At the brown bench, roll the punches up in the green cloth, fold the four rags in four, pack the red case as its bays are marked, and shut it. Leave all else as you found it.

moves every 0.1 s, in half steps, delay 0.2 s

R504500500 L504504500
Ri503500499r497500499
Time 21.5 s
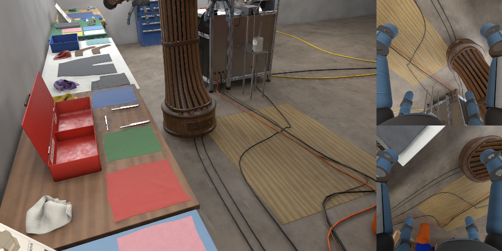C531 R411592794500600500589500546195t500390679i609500679m500609679r391500679e345563855 L551587776500600500411500454195t500610679i610500679m500390679r390500679e483529850

Ri513500494r487500494
Ri523500489r477500489
Ri526500486r474500486
Ri521500486r479500486 L503502499
Ri514500489r486500489
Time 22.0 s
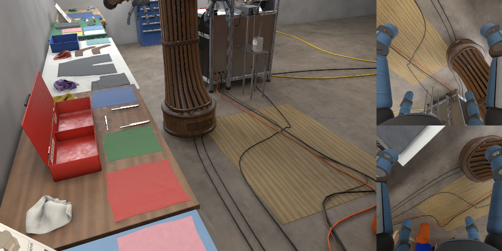C531 R411592794500600500589500546195t500390679i622500674m500609679r378500674e344563855 L551587776500600500411500454195t500610679i610500679m500390679r390500679e483529850

Ri505500495r495500495
Ri505500496r492500493
Ri505500496r495500496
Rr495500496 Li503500499r497500499
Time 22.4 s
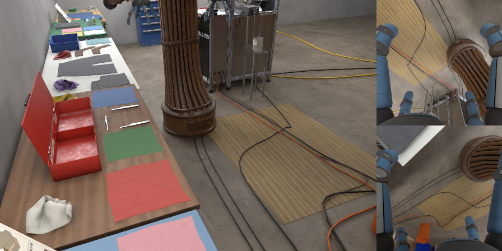C531 R411592794500600500589500546195t500390679i640500663m500609679r360500663e344563855 L550586776500600500411500454195t500610679i610500679m500390679r390500679e483529850

Ri504500496r498500498 Li513500495r487500495
Li523500489r477500489
Rr498500498 Li529500483r471500483
Li523500484r477500484
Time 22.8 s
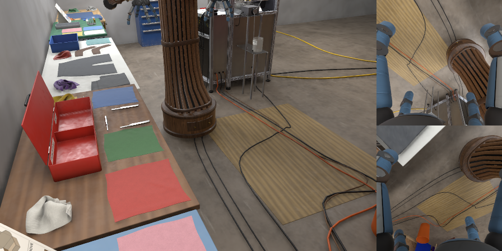C531 R411592794500600500589500546195t500390679i645500659m500609679r356500659e344563855 L550587776500600500411500454195t500610679i618500676m500390679r382500676e483529850

Li512500490r488500490
Li505500495r495500495
Li505500496r495500496
Li505500496r495500496
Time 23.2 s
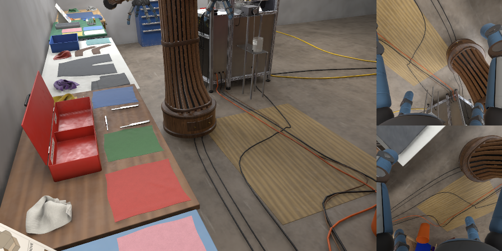C531 R411592794500600500589500546195t500390679i646500657m500609679r356500660e344563855 L550586776500600500411500454195t500610679i641500662m500390679r359500662e483529850

B501500500
Li503500497r497500497 B503499500
R505502498 B506499500
B508499500
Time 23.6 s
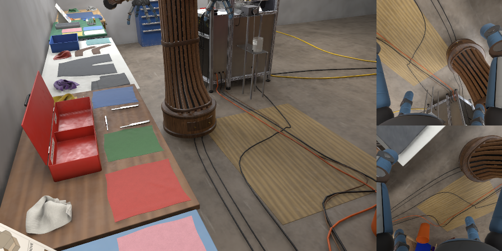C531 R411592794500600500589500546195t500390679i646500657m500609679r356500660e345563855 L550586776500600500411500454195t500610679i645500659m500390679r355500659e483529850

B508499500
B505498500
hold
hold
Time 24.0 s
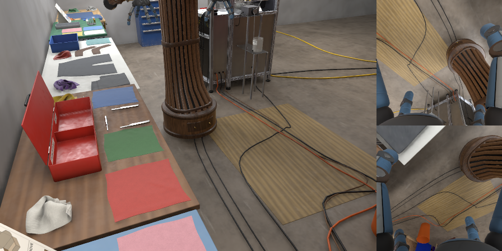C531 R413592790500600500589500546195t500390679i646500657m500609679r356500660e345564852 L552587772500600500411500454195t500610679i646500657m500390679r354500658e484529847

L502500505
hold
hold
hold
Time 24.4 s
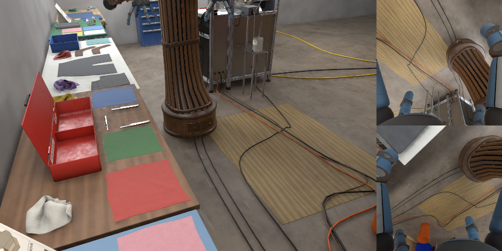C531 R412592790500600500589500546195t500390679i646500657m500609679r356500660e345563852 L551586773500600500411500454195t500610679i646500657m500390679r354500657e484529847

hold
hold
hold
hold
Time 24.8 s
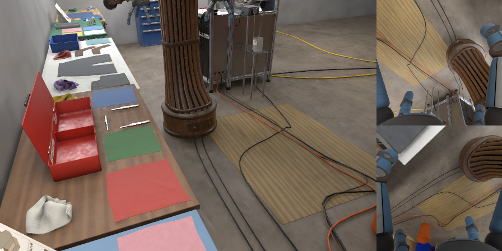C531 R412592790500600500589500546195t500390679i646500657m500609679r356500660e345563852 L552587772500600500411500454195t500610679i646500657m500390679r354500657e484529846

hold
hold
hold
hold
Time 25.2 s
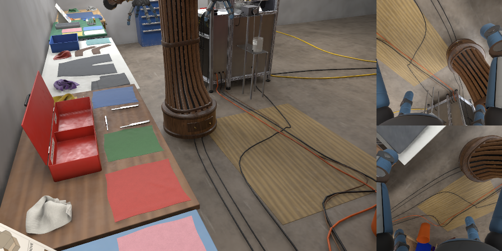C531 R412592790500600500589500546195t500390679i646500657m500609679r356500660e345563852 L551586772500600500411500454195t500610679i646500657m500390679r354500657e484529846

hold
hold
hold
hold
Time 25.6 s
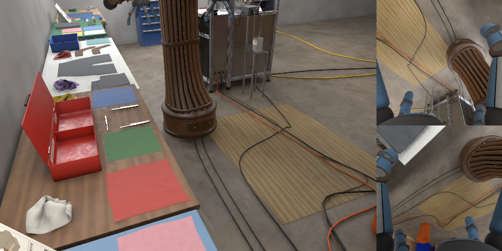C531 R412592790500600500589500546195t500390679i646500657m500609679r356500660e345563852 L551587772500600500411500454195t500610679i646500657m500390679r354500657e484529846

hold
hold
R504502500
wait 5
B500498500
B499495500
B499493500
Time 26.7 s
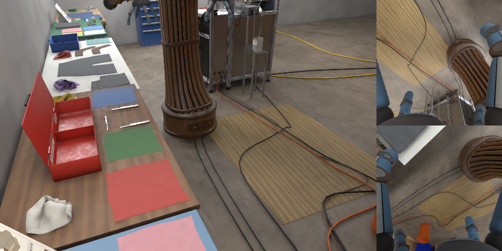C531 R412592790500600500589500546195t500390679i646500657m500609679r356500660e345564852 L551587772500600500411500454195t500610679i646500657m500390679r354500657e484529846

B499494500
hold
hold
hold
